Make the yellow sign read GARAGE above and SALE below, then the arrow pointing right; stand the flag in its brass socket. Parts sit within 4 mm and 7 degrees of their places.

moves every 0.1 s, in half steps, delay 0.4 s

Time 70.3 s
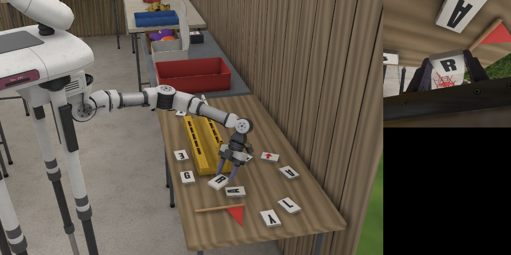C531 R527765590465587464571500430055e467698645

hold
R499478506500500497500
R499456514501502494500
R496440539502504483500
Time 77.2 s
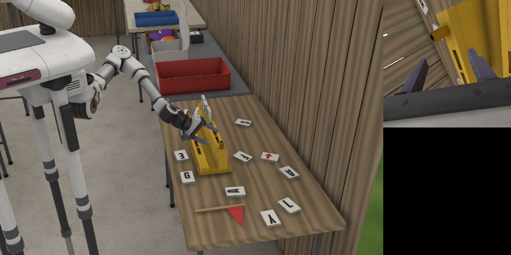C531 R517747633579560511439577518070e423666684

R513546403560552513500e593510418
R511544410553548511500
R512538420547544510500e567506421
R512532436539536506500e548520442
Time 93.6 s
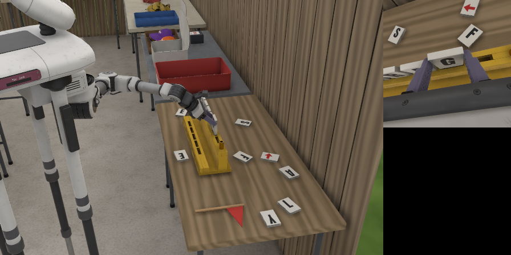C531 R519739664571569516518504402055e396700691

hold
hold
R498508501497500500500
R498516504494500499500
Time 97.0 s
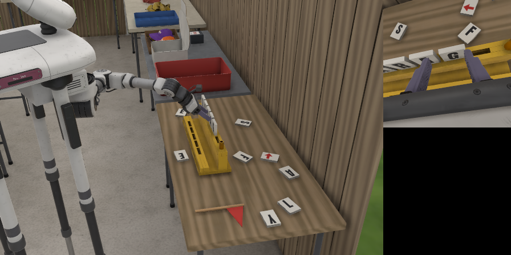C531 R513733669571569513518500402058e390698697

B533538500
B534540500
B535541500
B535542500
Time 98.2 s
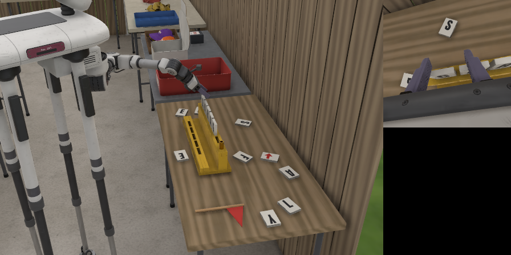C531 R513733730571569513518500402058e390698758

hold
hold
hold
hold
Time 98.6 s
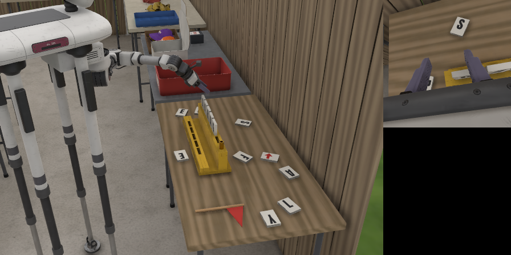C531 R513733740571569513518500402058e390698768

hold
hold
hold
R494502508491496505500
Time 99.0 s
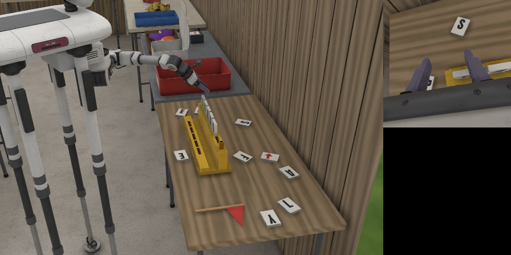C531 R513733739571569513518500402058e390698767

R485506520479492509512
R477510532467486517500
R469512538457482523500
R462518548450476531500
R457524554447470536500
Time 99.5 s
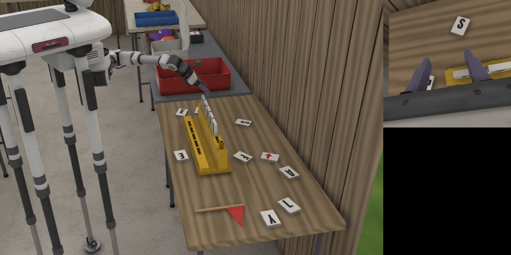C531 R512734740569571511520496402058e389698768

R455536556448466541500
R455546556451466544500
R455552556456466547500
R455554556461466550500
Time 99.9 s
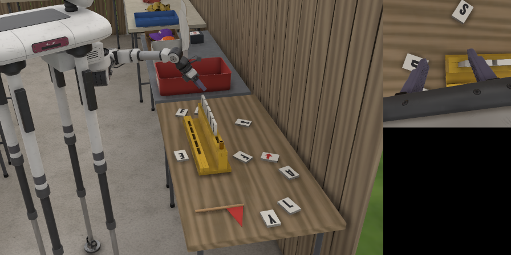C531 R505737750554584495538471412070e386698768

R457554554465464552500
R457554551471466553500
R460550549477470550500
R466544544482474544500
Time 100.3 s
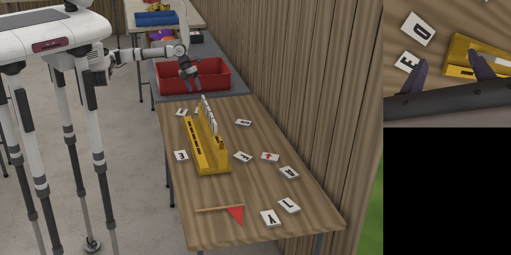C531 R495747762528592474570462440070e391698767

R473538536488478536500
R478536526493484529500
R484530516495490519500
R492522506498496510500
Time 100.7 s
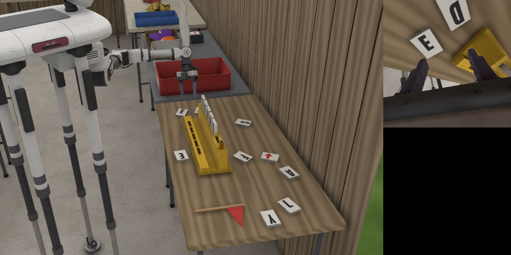C531 R486759773501590457593483466070e403698766

R496512501501498504500
R498504501501500502500
R500500500
hold
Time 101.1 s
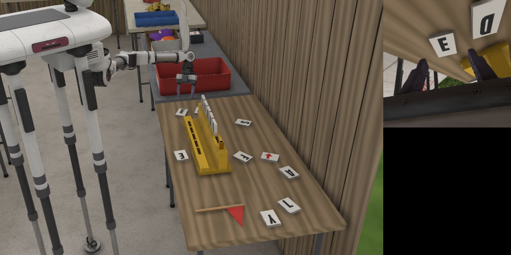C531 R482766778490587451597499477070e410700764

R499504498
R495522491
R493542482
R491556479
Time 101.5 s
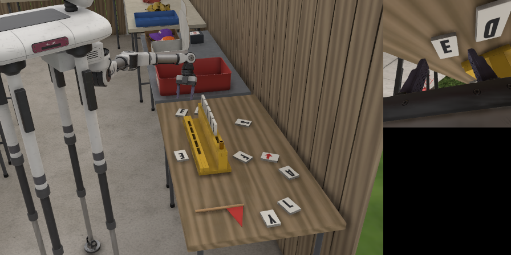C531 R482767778489587451597500477070e411700764

R491558479
R493548482
R497536490
R499520496
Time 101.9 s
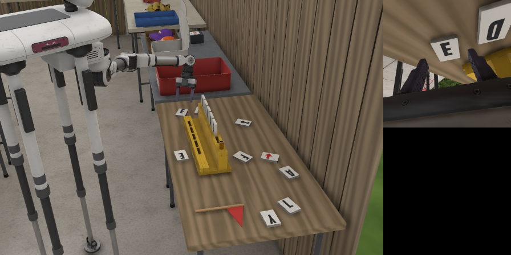C531 R481773775489587451597500477070e409704764

hold
hold
R498498501500500500475
hold
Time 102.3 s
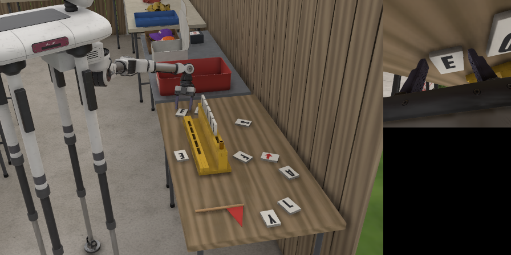C531 R479782772489587451597500477070e408708763

hold
hold
hold
hold
hold
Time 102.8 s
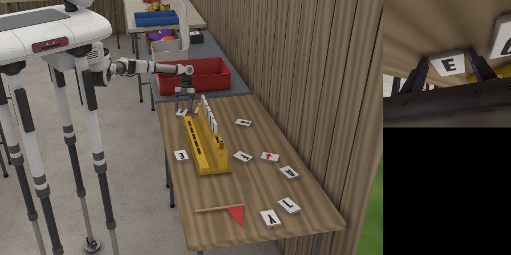C531 R479782772489587451597500477057e408708763

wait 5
R500478497
R501452494500502500500
R506430479501504492500
R517418458503508482500
R523410437507512474500
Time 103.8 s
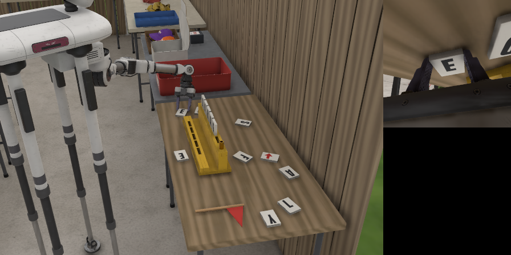C531 R479781772489587451597500477055e407708763

R527408420508514470500e451482510
R529408413510514468500e458486506
R529408413510516468500e471478506
R529408413510516468500
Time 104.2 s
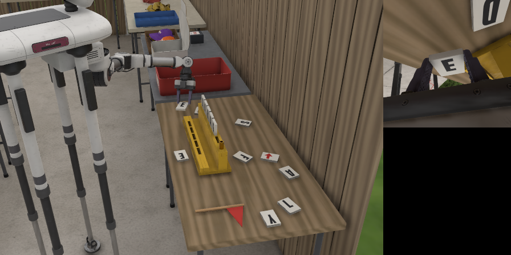C531 R482764764497589455595489471055e399701766

R532412411512516467500
R534426404517518465500
R537444394521520462500
R540458389523520462500
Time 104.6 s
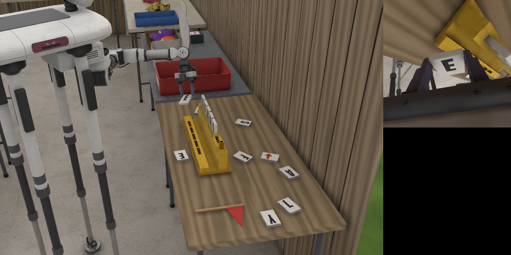C531 R489744745513592462586470459055e392696768

R540464386526520463500e540488498
R540466386529520463500
R540466386530520464500
R540466386532520466500
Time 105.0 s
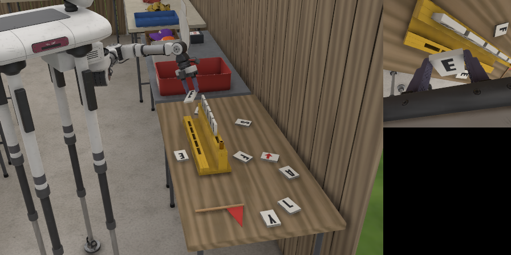C531 R497731722534590473569457442055e394691768

R539468384534518466500
R539468384536518468500
R539468384538516468500
R538472383540514470500
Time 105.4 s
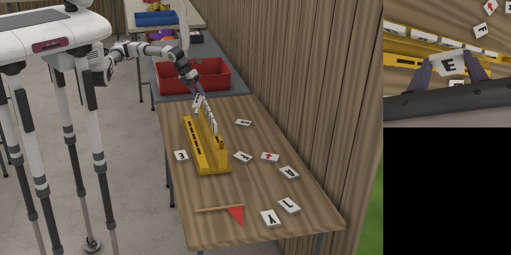C531 R506723698554583487547458423055e409684766

R538478383541514471500
R538492383544512474500
R534510388542510475500
R527538410536506481500
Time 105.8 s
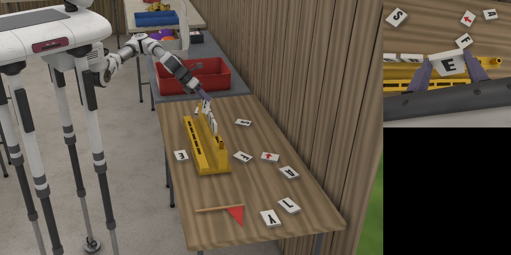C531 R514717672571570502528473408055e437673754

R519562438525504487500
R510570468515502493500
R504564489506502498500
R500548500502502499500
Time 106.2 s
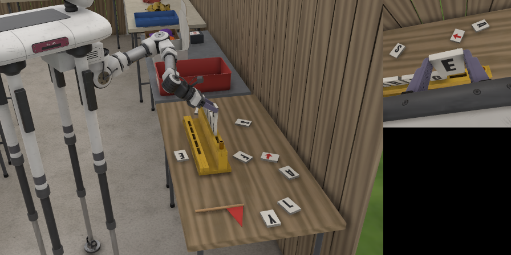C531 R521718651582556514519496402055e457667734

R498532507
R499516506
hold
hold
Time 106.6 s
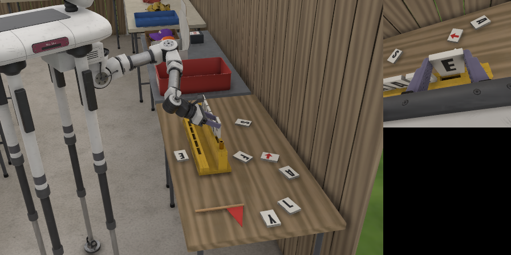C531 R523732645584551518518505402055e468673720

hold
R499506506501500502500
R500512513
R500514513e497498505
R500512510
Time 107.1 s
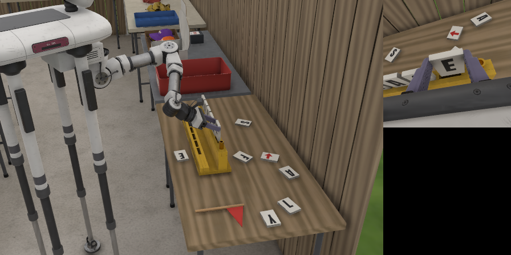C531 R523735646585550517517505402055e468675720

R499510506
R500510503
R500512500
R500514497
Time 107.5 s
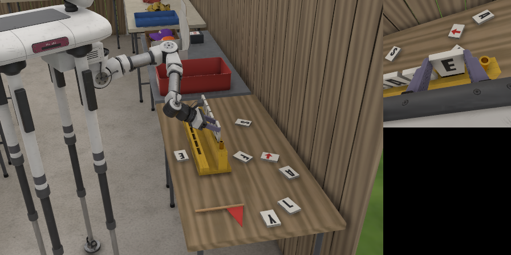C531 R523737648584551518517506402055e467675721

hold
hold
R499500498500500500500
hold
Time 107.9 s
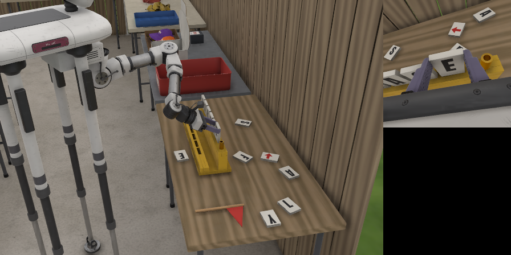C531 R523740649584551518517506402055e467677721

R500502500
R500508500497500500500
R500516503494500499500
R500516503494500499500
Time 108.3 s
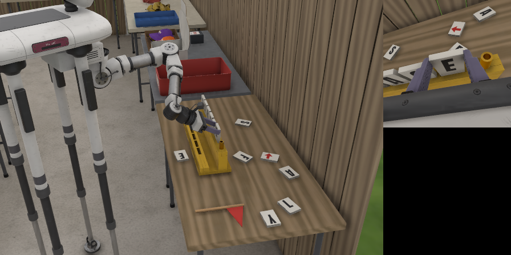C531 R523740649584551518518506402055e468677721

R500514503496500498510
R498508501497500500503
hold
hold
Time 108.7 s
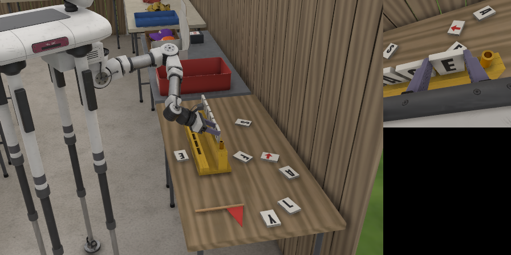C531 R523743649584551517518503402055e467679722

hold
hold
hold
hold
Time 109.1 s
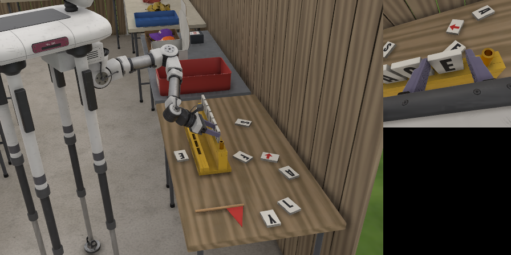C531 R523744649584551516517502402058e467680722

hold
hold
R487492497
R475484495
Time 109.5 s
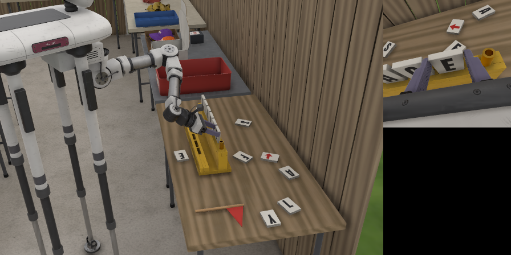C531 R523744649584551516518502402058e467680723

R466472494
R465462493
R476458496e497472497
R492462499
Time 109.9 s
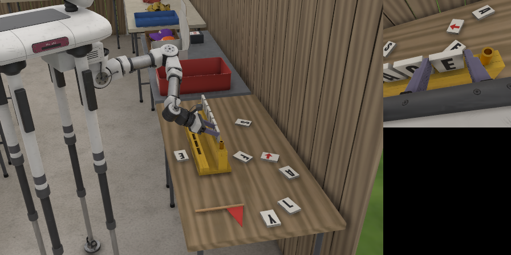C531 R520742649584551516518502402058e467679723

R500478500
hold
hold
hold
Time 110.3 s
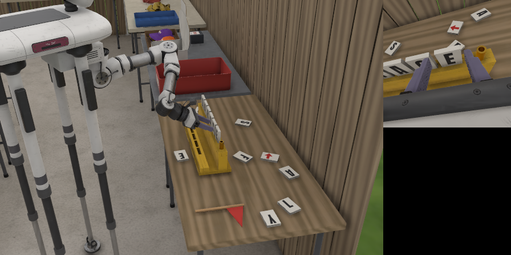C531 R515734648585551516518502402058e466676723

B501498500
B505493500
B511485500
B517476500
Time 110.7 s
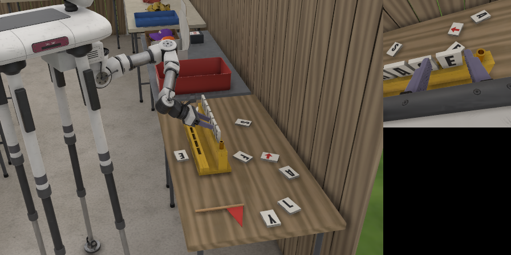C531 R515733648584551516518502402058e466674723

B522469499
B525465499
B526464499
R500500500 B526465500
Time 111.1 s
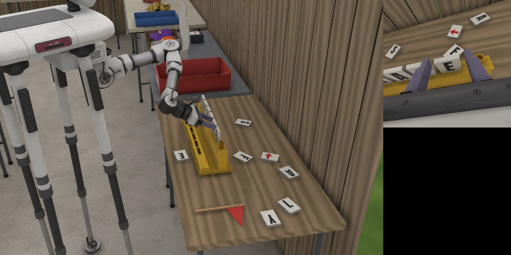C531 R522733646585551516518502402058e473674721

B523469500
B519474500
B513482500
B507491500
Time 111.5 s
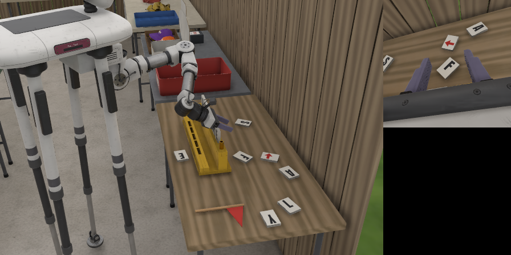C531 R541733641584551516517502402058e491674716

hold
hold
hold
hold
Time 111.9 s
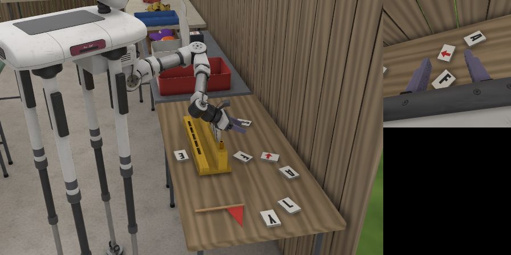C531 R551733638584551516517502402058e502674714

hold
hold
R500500503
R504506517502502509500
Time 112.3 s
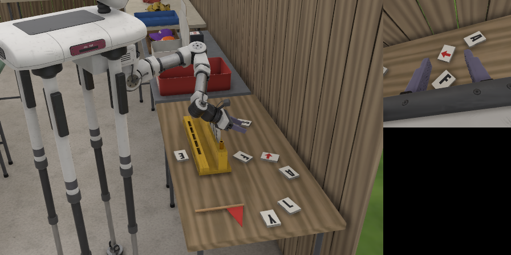C531 R551733638584551516517502402058e501674714

R511510538506502516512
R518516563508504525500
R522522583508506535500
R526528600509508542500e440466565
R528532609510510546500e441462557
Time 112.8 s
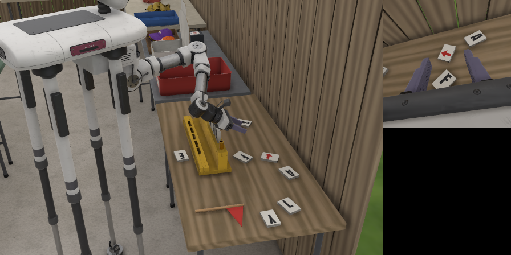C531 R551734641582554516516504401058e499673718

R529532613508514548500e446466545
R528532615508514548500e458480535
R526534613506514547500
R525538612504516549500
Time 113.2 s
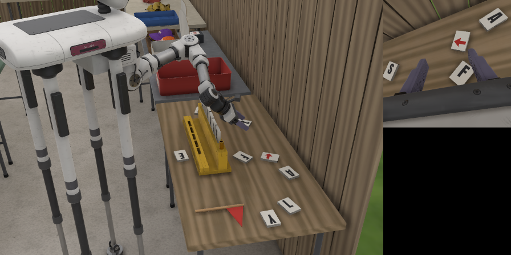C531 R556739660566573517509514401070e487666731

R525540612503518547500
R525540609501518548500
R524540607500518547500
R524542605499518545500
